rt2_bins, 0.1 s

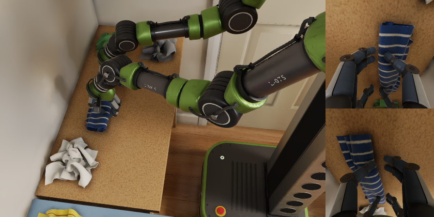R 614 -136 797, 0 0 -100, -100 0 0, 18, tips 0 -18 146, 12 17 147, -12 17 147. L 614 4 797, 0 0 -100, 100 -1 0, 18, tips 0 18 146, 12 -17 146, -12 -17 147. Base. Camera 310 586 1697, 10 -56 -82, -99 -14 -3

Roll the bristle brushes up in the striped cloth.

0 130 128 128 128 128 128 219 128 128 128 128 128 128 128 128 128 130 128 128 128 128 128 218 128 128 128 128 128 128 128 128 128 128 128 128
